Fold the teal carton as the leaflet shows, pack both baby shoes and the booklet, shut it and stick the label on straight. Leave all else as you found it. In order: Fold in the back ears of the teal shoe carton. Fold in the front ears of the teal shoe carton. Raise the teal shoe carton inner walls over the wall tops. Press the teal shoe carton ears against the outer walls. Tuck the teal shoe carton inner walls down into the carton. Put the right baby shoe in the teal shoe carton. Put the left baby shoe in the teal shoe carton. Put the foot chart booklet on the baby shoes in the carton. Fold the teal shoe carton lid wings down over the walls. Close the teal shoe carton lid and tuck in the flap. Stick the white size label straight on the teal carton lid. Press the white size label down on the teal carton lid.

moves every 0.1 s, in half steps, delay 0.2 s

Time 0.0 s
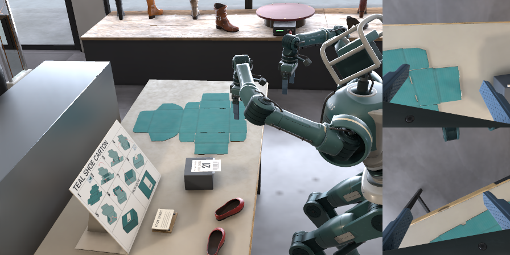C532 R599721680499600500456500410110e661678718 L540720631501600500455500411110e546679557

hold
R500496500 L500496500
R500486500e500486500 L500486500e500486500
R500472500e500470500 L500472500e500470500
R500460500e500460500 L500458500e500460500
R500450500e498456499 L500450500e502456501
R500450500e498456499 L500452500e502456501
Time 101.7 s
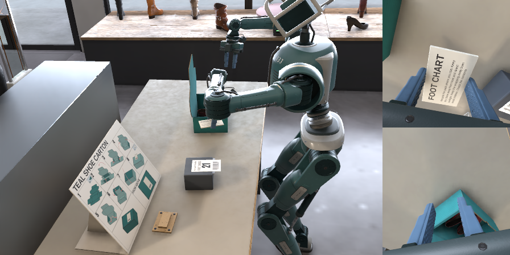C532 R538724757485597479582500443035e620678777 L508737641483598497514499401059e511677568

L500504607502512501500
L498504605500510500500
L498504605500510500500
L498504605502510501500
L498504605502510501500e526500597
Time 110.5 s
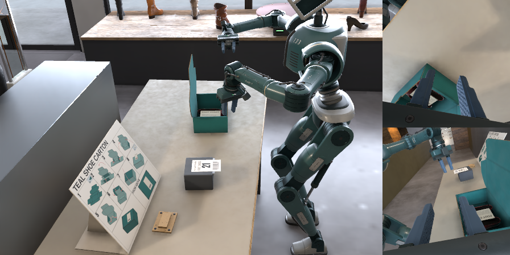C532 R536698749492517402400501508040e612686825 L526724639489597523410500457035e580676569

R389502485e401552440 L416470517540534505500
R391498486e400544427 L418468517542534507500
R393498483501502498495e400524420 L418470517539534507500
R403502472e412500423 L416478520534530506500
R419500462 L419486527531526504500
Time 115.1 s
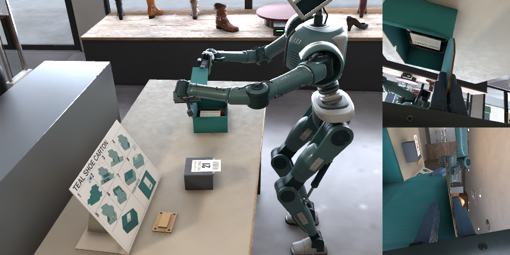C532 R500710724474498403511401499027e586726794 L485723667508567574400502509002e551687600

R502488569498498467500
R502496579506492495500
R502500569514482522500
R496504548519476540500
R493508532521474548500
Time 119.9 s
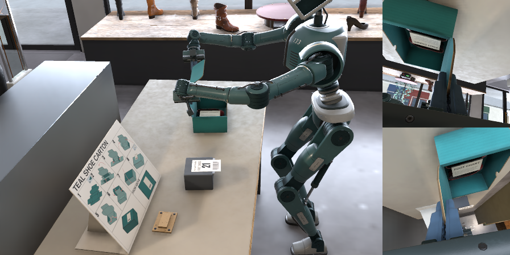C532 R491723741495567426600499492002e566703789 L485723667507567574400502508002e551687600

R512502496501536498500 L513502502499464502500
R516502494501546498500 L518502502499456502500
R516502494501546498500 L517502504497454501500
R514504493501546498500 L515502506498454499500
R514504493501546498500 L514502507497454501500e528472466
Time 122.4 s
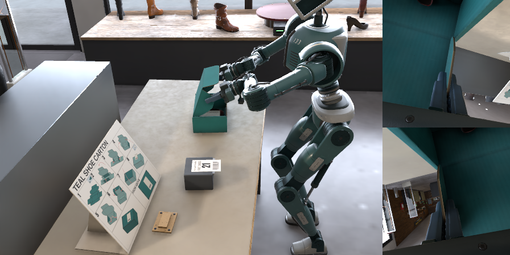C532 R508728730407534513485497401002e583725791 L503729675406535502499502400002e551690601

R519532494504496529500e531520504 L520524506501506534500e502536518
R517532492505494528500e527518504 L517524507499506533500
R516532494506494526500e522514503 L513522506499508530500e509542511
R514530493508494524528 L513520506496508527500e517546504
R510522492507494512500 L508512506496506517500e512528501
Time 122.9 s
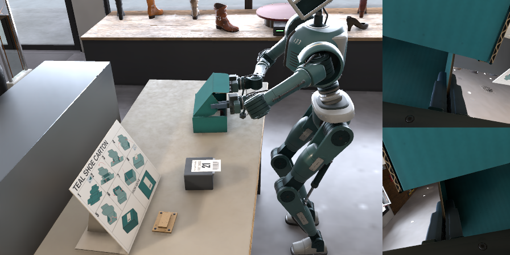C532 R512734730401505512487496401002e592731793 L508735674400506503497503400002e552701605

hold
hold
L499500502
hold
R504500501
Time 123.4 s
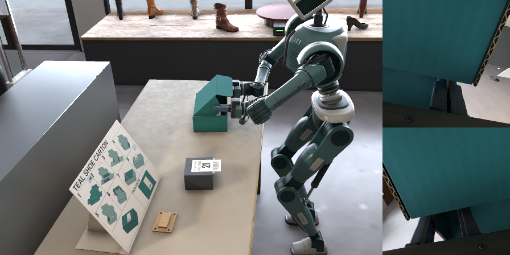C532 R515738729401493509491498400030e594733793 L510737675400494507493502400002e554707605

R534502499
R565504496500500500470
R572502501503492495500
R556498509506482487500
R520490523510472478500e518434577
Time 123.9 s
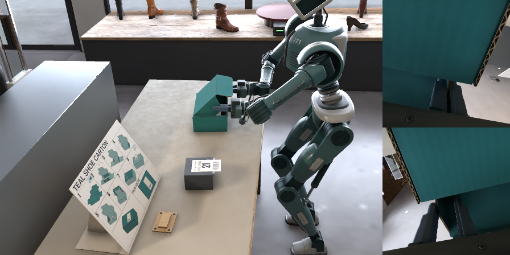C532 R524738728401494508492499400021e598734794 L510737675400493507493501400002e554707605

R489484534512462472500e510398592
R477482540514458469500
R479482541514458466500
R480482537515460467500
R480482533516462470500
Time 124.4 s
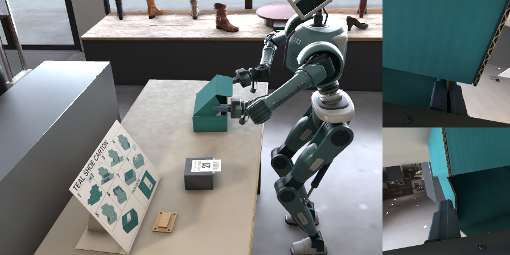C532 R526735736405520478524508403000e605714814 L510737675400494507493501400002e554707605

R479484524517466475500
R473484515518470481500
R472484510518474484500
R460480502526474486500
R444478491537472489500
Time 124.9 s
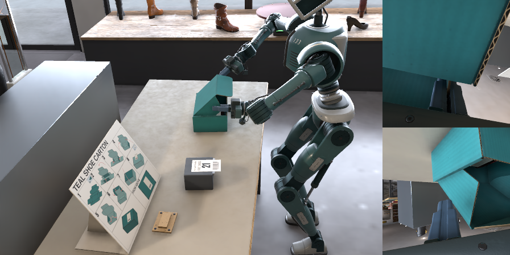C532 R520730743423546455556513418000e608690824 L510738675400494507493501400002e554707605

R432474483543470490500
R430472479546468493500e407430449
R429480469544468492500
R429492452540466488500
R439508434528466483500
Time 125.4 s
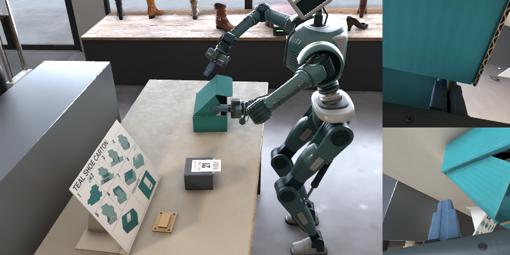C532 R503723739440569458577533445000e589673816 L510737675400494507493501400002e554707605

R452522421517470478500
R461534415510474475500
R464538410505476475500
R466536414504476476500
R470532424502478479500e452532382
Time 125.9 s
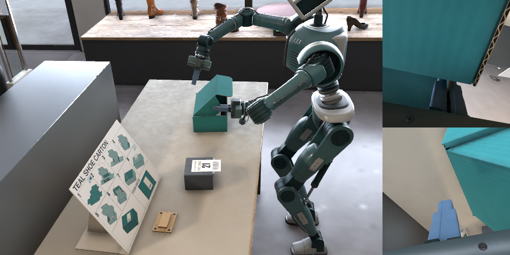C532 R488728720468586460594524476000e564670792 L510738675400494507493501400002e554707605

R473528436502482482500
R483516462502490489500
hold
hold
hold
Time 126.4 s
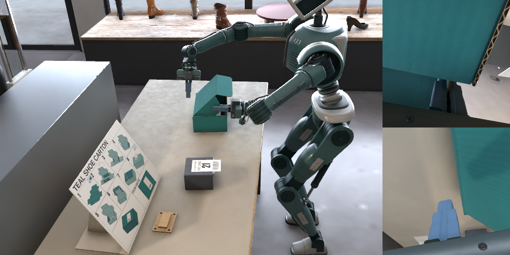C532 R481735703490590458599508493000e552679763 L510738675400493507493501400002e554707605

hold
hold
R502530504 L500500500502500501528
R504558505 L507502500
R505570506500498500500 L538504497501500498500e521528487
R505562506 L571502495498500492500e540548474
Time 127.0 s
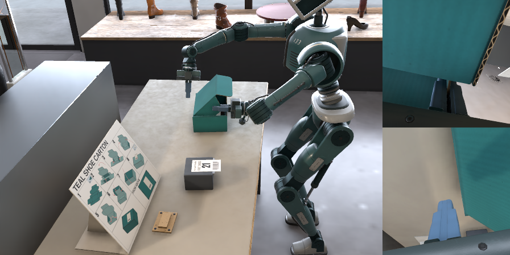C532 R481736704489590459599509492000e552680763 L510737675400494507493501400002e554707605

R511538502 L573498492496500473500e533530469
R514512500 L555494487495498453500e515496471
R516504498 L520492470497492444500e506470463
R514500497 L488486451499486444500e507454454
R510500500 L469474443506482446500e508442450
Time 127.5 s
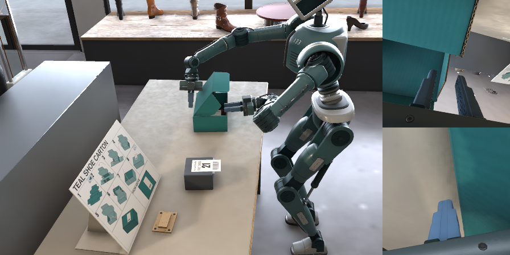C532 R484750705490590459599508493000e553687764 L525738673401514506494501400030e560713599

L463458448515482450500e511440452
L464436471531486458500e511440462
L467416492544488467500e510444468
L469408503548488472500e508452474
L472410510550488473540e503460488
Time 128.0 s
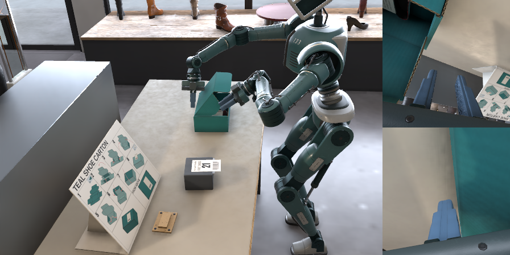C532 R486750705489590459599508493000e553686767 L518727661419558500509513401030e563698586

L478424521551484474540
L488442535550482476540
L500466553548478479534
L509488569548474482500
L515502578548472482500e469526549
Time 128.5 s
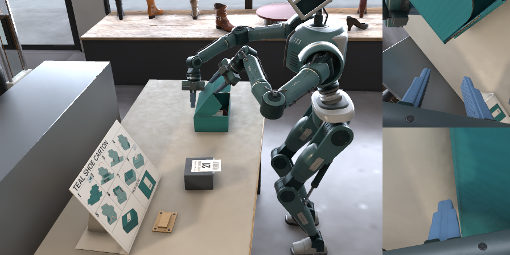C532 R486750705489590459599508493000e553686767 L511705666434572522530552420053e562689584

L517506582547472484500e471528550
L517508584547472484500
L519508583548470482500
L519506583548470482500
L518504577545474484500
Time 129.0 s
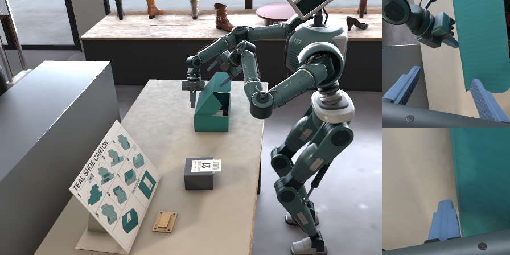C532 R486750705489590459599508493000e553686767 L515704687439570538558572461078e554697598

L511502548527484492500
Le500516517
L500500500501500498500
hold
hold
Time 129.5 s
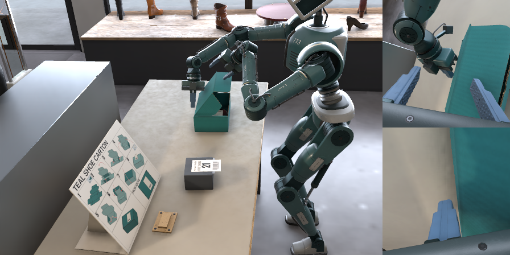C532 R486750705489590459599508493000e553686767 L519705703439564547570571495078e551706611

L502522497499506502500
L505544496499512502500
L507550497500510500500
L506550499
L497548501
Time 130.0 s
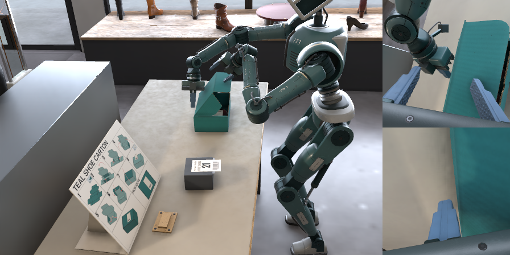C532 R486750705489590459599508493000e553686767 L519709702441564549570571492078e554709608

L489544502500500500496
L486540503e510512492
L487538501498500499496
L493534500498500499496
L498534499499498497496
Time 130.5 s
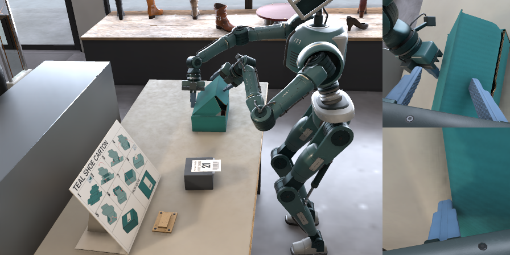C532 R486750705489590459599509493000e553686767 L519721702442564551570571491074e558715605

L501532498499498494496
L506532499498500492496
L508532498499500487500
L508538498498500482500
L506540499495500475500
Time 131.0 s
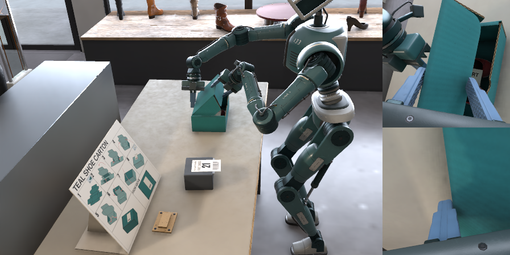C532 R486750705489590459599509493000e553686767 L518729702444566550573568491064e560718605

L504538501495500472504e493494507
L508530498497500479500
L512520496498500489516
L517518497498500492500
L518516498498500492500
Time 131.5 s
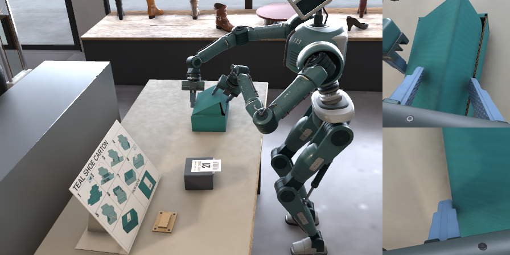C532 R486750705489590459599509493000e553686767 L521739702459578548585552489068e560719606

L516526498499500494500
L513534499500500500500
L513538499501500503500
L510536500501500503500
L507522500
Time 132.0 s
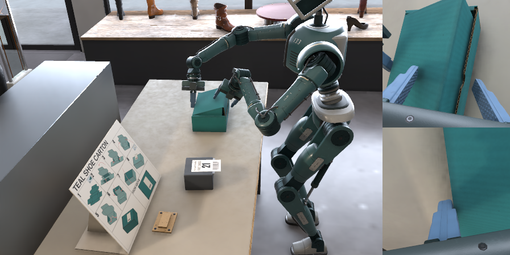C532 R486750705489590459599509493000e553686767 L524745701462579548587549488085e563721605

hold
L503502499500500500500
hold
hold
L500500500
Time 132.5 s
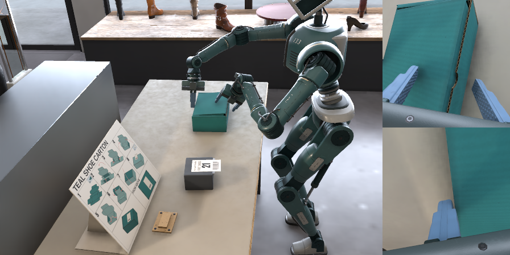C532 R486750705489590459599509493000e553686767 L526749701460578548586550489085e566724604

L501494498500500500496
L503456485499500502500
L501420467498498506496e484462474
L484426441495492514496e495456458
R500492500500502500500 L466452419490486522500e512464447
R497456505500506500500 L452476404486482524496
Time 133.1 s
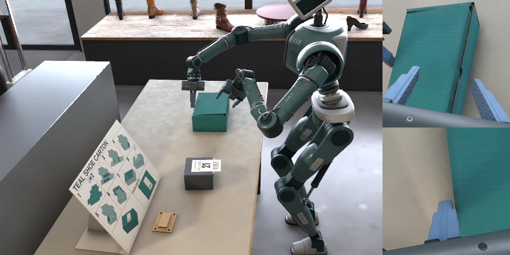C532 R486750705489590459599509493000e553686767 L526743699459578548585552489081e564720601

R499420512502510501500e502446526 L448494399485480526500
R524422507506514499500 L446500398484480528496
R556450499511514495500 L447498396484478528500e539478449
R574476495513514495500 L454498394485478526496e544474450
R581490492516514494500 L464498393486482524500e551474450
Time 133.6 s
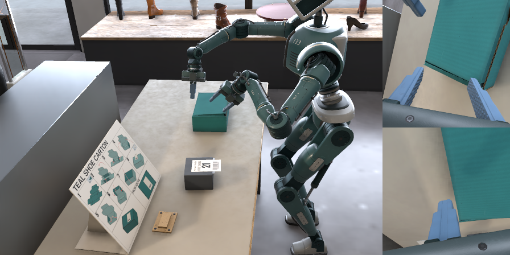C532 R488737706486591461599509486000e554676772 L514734672435570529572570494069e571713586

R584496490516514494500 L477498392488486521496e559468446
R584498490514514493500 L488498390492488519500e567458444
R576510491513512492500 L501498392495492518496e577446444
R562520494511508495500 L513500400497494515500e575434450
R537520496507504497500 L513500431499496509495e554448467
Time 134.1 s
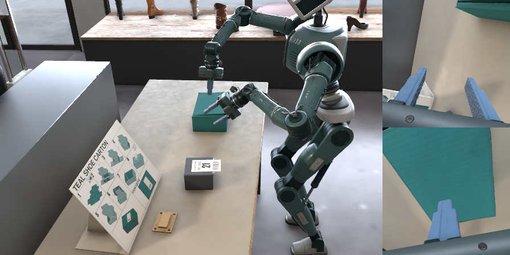C532 R510734703487596475596506473000e558663777 L505734642418556510556583496061e586704570

R516514498 L509500465
R506512499 L505500479
R503512499 L505500479499500502500
R504510498 L507500478
R503510499 L506500480502500501500
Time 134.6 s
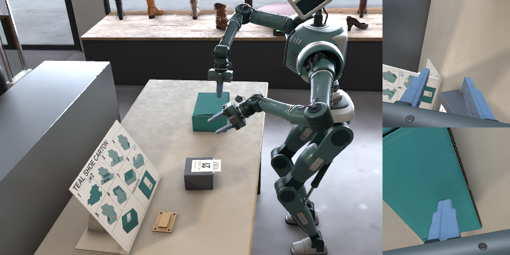C532 R519738702488597481595505469000e557661776 L507733625413550507549587496052e599692562

R503510499 L505500479501500503500
R503510499 L505500479e519494496
R503510499 L507502478e525500495
R503510499 L507502478502500501500e524498497
R503508499 L505498482501500503500e521498497
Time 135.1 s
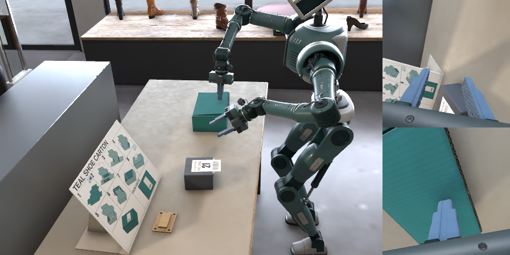C532 R520741702489597481595505470000e557662775 L509733619412548507547588496052e604688560

R502506501 L504500483e519498496
R500506500 L504500483e519498496
L504500483501500503500e517502500
R500504500 L506502485e521502497
R500504500 L505500482e523504499
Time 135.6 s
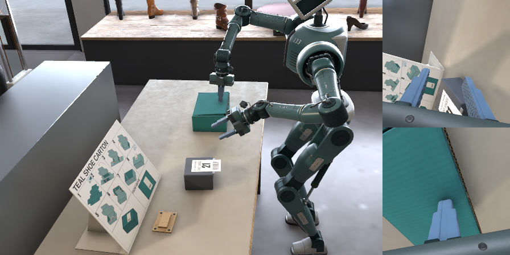C532 R521743702489597481595505470000e557663775 L510733614412547507546588496052e610687559

R500506500 L505498482499498502500e526518501
R500506500 L505500482e530526501
R500508500 L505500482501500503500
L505500482
R500506500 L505500482
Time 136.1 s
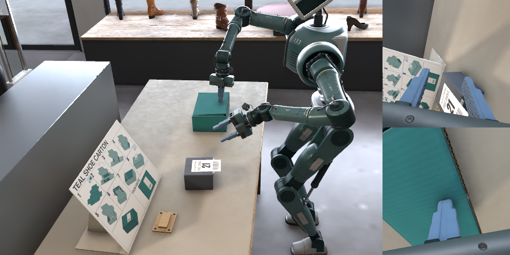C532 R521744702489597481595505470000e557664775 L512733609411545506545589497052e617690559

R500510500 L509502470501500503500e542528509
R503520499 L517502436501500506500e579546520
R503520499 L526502409500500507500e595542528
R503512499 L530506399500498510500e584520526
L525524410500498510500e559512521
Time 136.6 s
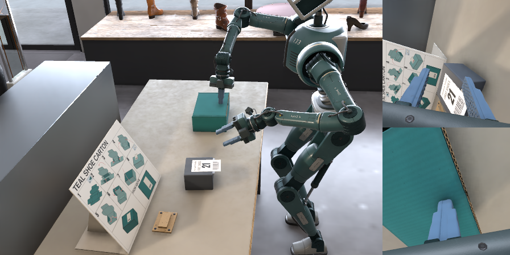C532 R521746702489597481595505470000e556665775 L514733602410543507543590497052e630698562

L516562441e530530520
L507574471499500502500
L501544491
hold
hold
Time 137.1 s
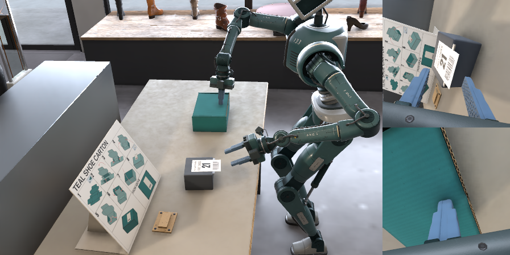C532 R521747702488597481595506469000e556665775 L520744580407536506536593498052e644706568

R491472513 L482506498500500500480
R478438529 L465514495500502500478
R458434551500502500500 L461514497
R446456572 L465510498
R438468581 L470508499
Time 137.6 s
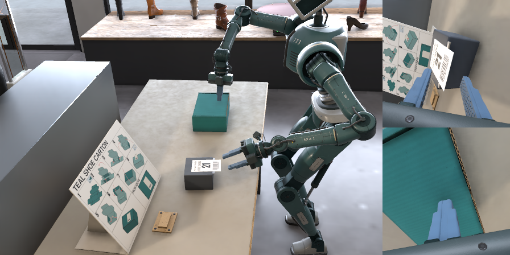C532 R519740705488597481595505470000e558663778 L516747579407536506536593497041e640708567

R436470583e514500529 L476506500500500500470
R438470581e513500523 L488502499
R441472576e509500516 L497500498
R466484547500502500500 L500500500
R490494515 L499496502
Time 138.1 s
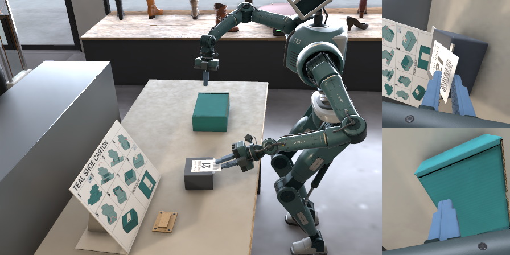C532 R503730727488597481595505469000e562663787 L509749579407536507536593497012e632710566

R497500501 L502486501
L500458500
L500436500
L499434504
L494438523e495464487
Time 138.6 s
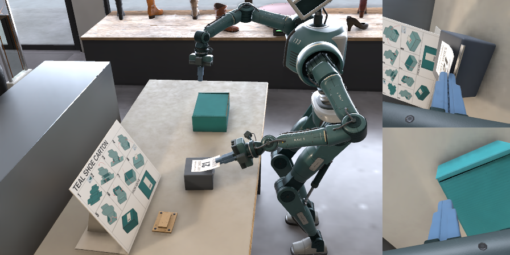C532 R498728733488598481595505468000e563663788 L508745579407535507535594498000e632706565

L491444545e488482492
L490464571e477514501
L489484591499500497500e465534505
L489496601e451538508
L488498603e444534508
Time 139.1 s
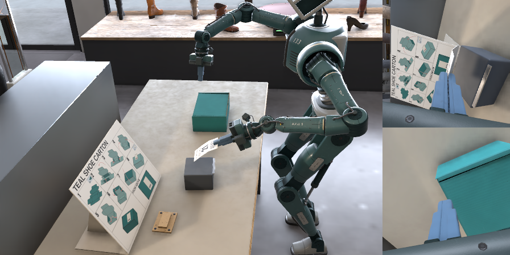C532 R498728733488597481595505468000e563663788 L507728589407536507536593497000e630701562

L489498601
L489498601501500498500
L490500604
L490498604499502497500e431576555
L492498604e433570563
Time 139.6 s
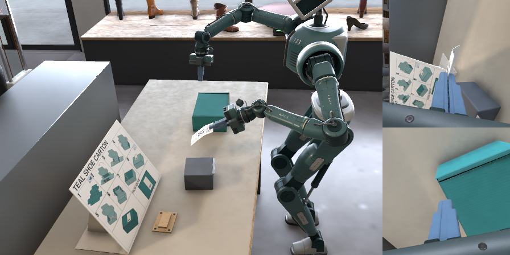C532 R498728733488598481595505468000e563663788 L504728617408538506538592497000e614713567

L495498600e440566570
L501500598502502501500e452560574
L506500594e461552575
L509500591501502503500e468544572
L511502587501504506500e474538570
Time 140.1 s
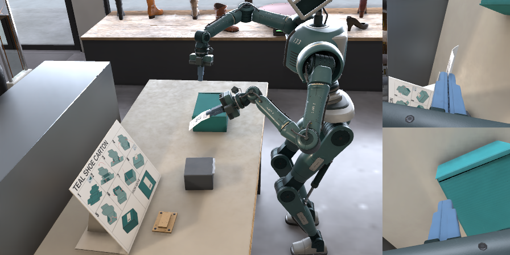C532 R498728733488598481595505468000e563663788 L503727645408539507539592497000e597733586

L516502586501504506500e483536568
L519502583501502506500e487530569
L521502582501502506500e491526566
L521502582501504506500e494524566
L521502582501504506500e495520564
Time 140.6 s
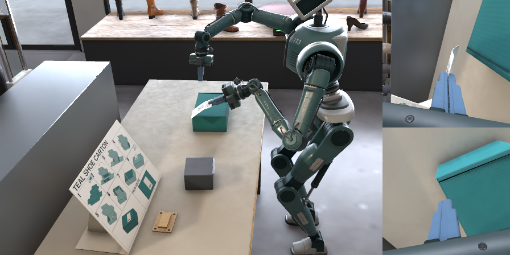C532 R498728733488598481595505468000e563663788 L507728669407535510535594496000e590743606

L521502582500502507500e495516564
L521502582502502508500e498512564
L521502582503504507500e500510563
L521502582501504506500e500508563
L519502576501502506500e498504559
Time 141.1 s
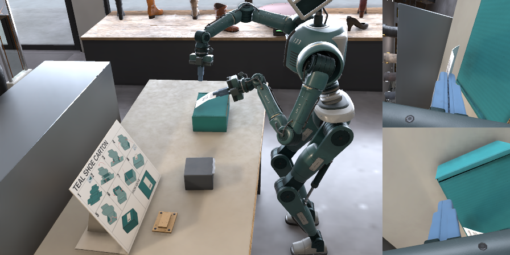C532 R498728733488598481595505468000e563663788 L513728692405529512529596496000e589749624

L512502547501502503500
L504500515
hold
hold
R503510478 L503516499
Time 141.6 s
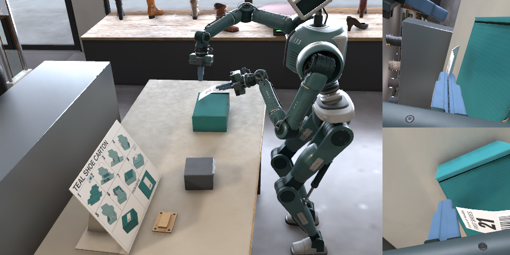C532 R498728733488597481595505468000e563663788 L517729708404526514525597496000e589750636

R506520456 L506532499
R508524445 L505538496
R507524447 L507534497
R506524448e485506468 L508534498
R506522448e486502467 L510534500
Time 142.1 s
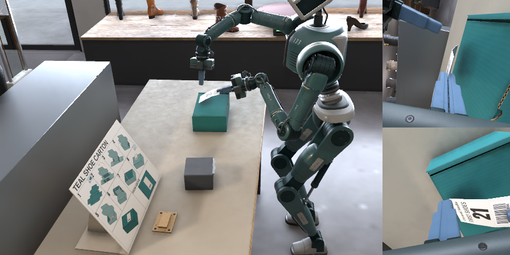C532 R499731725488598481595505468000e560664784 L517734707404526514526597496000e592751634

R507522447500498500500e486504464 L511530498
R507524451 L511526498
R505530472 L507516500
R503536492
R500538500 L500500500
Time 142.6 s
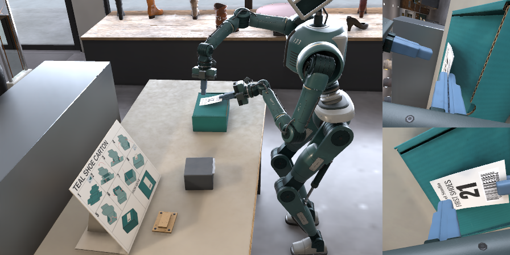C532 R501738711489598481595505469000e556666774 L520743707404526514526597496000e596752631

R500536500 L500498500500500500512
R500522500 L499496497
R500508500 L504490498
L522488496e505502496
L541488489e514504490
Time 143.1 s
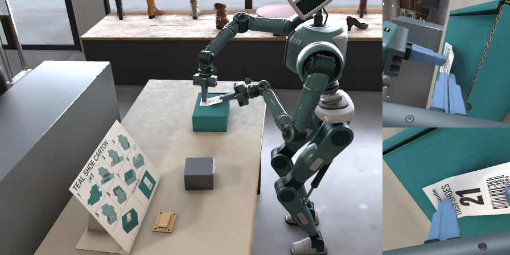C532 R501746710488598481595505469000e555671773 L520743707404526514526597496000e596752631

L538478465493502493500e511500473
L521470437484504484500e499494458
L497468416479506478500e480486448
L480468404475508473540e463476441
L473472404468516473540e451466433
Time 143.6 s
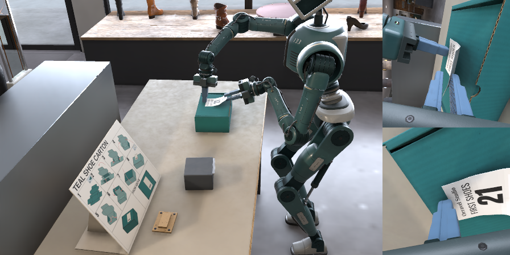C532 R501746710489598481595505469000e555671772 L527738699406532514531594490012e597752625

R497504501 L470478405463522472540e449456426
R497488501 L471486408459526472540e449446426
R504474501 L470490412456528472540e455440428
R537476496 L472490413456530472532e460436431
R563494492 L476490418459528475500e468438440
